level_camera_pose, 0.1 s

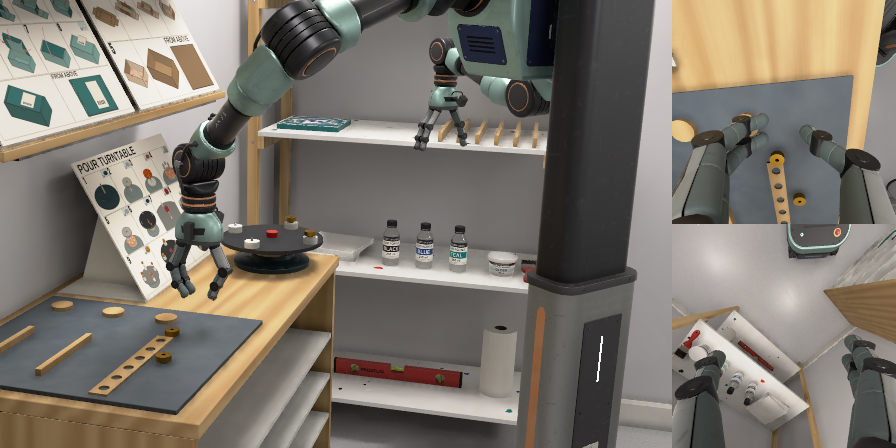R 287 368 2326, 0 100 0, -82 0 -57, 126, tips 0 -75 146, 12 74 147, -12 74 147. L -230 524 1546, 0 100 1, 92 0 -38, 34, tips 0 26 145, 12 -25 147, -12 -25 146. Base. Camera 595, 1 25 97, 100 -3 0
R572592831500600500418500443126t500500500i500500500m500500500 L443631637500600501592500462034t500500500i500500500m500500500 B500500500

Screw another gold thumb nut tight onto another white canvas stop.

L437633625500600500586500448034i500499500m500499500
